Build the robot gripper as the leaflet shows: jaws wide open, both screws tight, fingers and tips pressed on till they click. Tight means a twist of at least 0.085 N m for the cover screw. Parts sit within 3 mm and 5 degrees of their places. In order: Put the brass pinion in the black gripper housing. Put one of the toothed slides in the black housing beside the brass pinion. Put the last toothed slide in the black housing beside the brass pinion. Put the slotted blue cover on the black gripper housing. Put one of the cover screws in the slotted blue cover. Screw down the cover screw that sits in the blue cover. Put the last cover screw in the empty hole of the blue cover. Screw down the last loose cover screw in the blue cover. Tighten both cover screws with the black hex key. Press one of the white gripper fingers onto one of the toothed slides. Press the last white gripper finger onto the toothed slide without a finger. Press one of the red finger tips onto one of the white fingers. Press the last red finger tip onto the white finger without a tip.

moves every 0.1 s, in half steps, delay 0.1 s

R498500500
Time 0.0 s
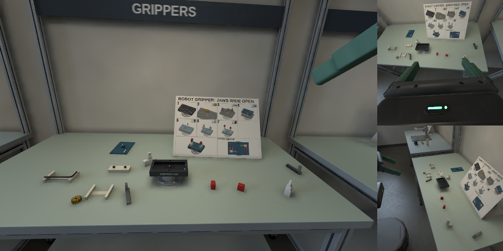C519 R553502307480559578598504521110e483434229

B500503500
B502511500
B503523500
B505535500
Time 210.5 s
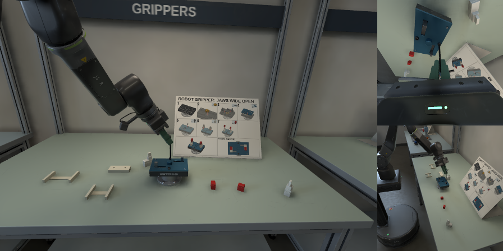C519 R484566394547584526452500588005e438449321

R500506498
hold
hold
R500500498
R500496498
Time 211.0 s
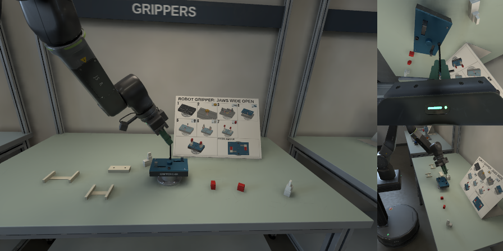C519 R484566394548584526452500588005e437449321

hold
R497496497
R497498497
hold
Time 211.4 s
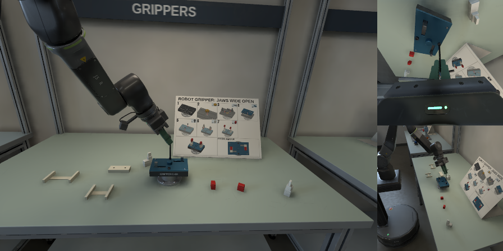C519 R484565394547584526452500588005e437449320

R500504498
R500508498
hold
hold
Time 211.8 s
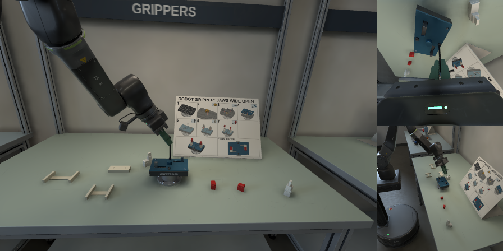C519 R484566394547584526452500588005e437449321

R500504498500514500500
R500504498500528500500
R498504499500522500500
R500504498
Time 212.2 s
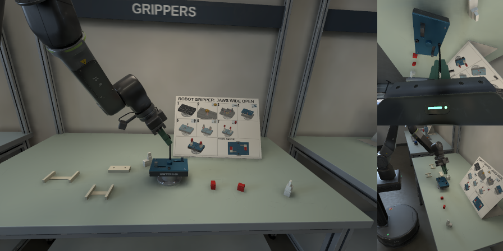C519 R483566394551584520463500593005e436450322

hold
hold
R500504498500516502500
R500504498500528502500
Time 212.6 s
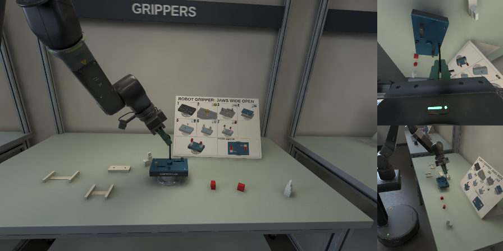C519 R483566394551584519466499594005e436450323

R500504498498520500500
hold
hold
hold
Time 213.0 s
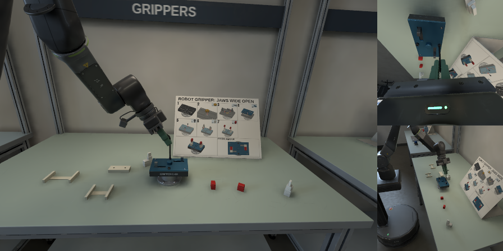C519 R483567394553584512477500597005e435452326

R500500498500516500500
R500500498500530500500
R500500498500534500500
R500500498500534500500
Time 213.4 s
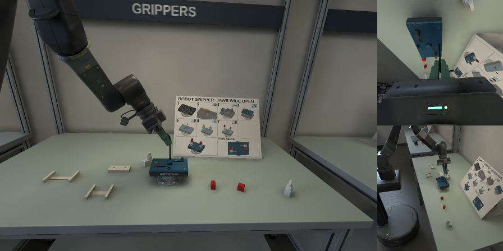C519 R483567394554584505492500600005e435453328

R500500498500534500500
R498500499500534500500
R498500499500534500500
R497500497500536502500
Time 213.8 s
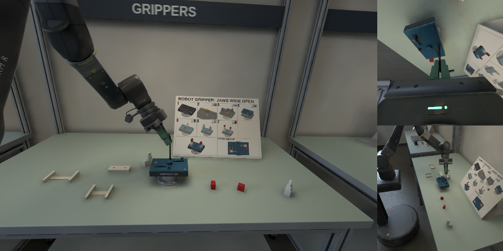C519 R484567394554584491516500599005e434457332

R499500496500536502500
R499500496500532502500
R497500497500522500500
hold
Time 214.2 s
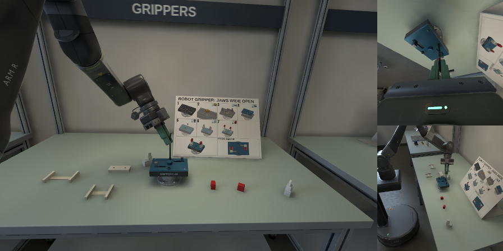C519 R484567394550584480539499592005e435460336

hold
hold
R497500497499486502500
R497500497499474502500
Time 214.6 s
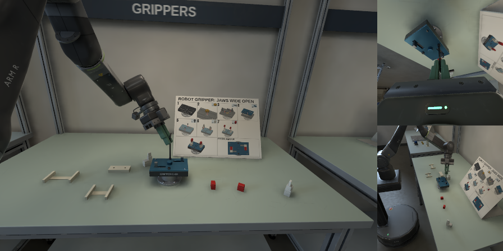C519 R484567394551584480539499592005e435461337

R497500497499480502500
hold
hold
hold
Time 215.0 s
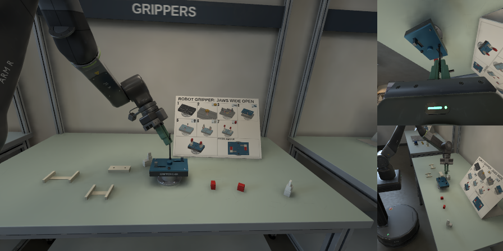C519 R483567394552584485528500596005e434459335

R500490498
R501480498
R499478496
R500484498
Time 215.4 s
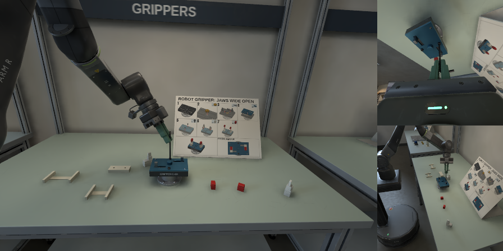C519 R483564394552584485528500596005e434458334

R500490500
hold
hold
hold
R500488498
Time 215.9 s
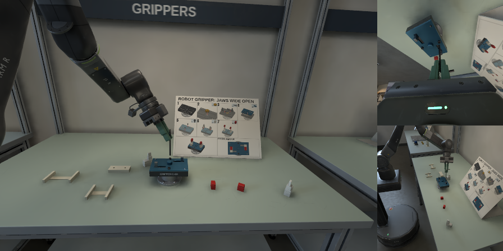C519 R483563394552584485528500596005e434457333

R495478497503498503500
R481472497506496515500
R461474493507494529500
R444482492509494535500
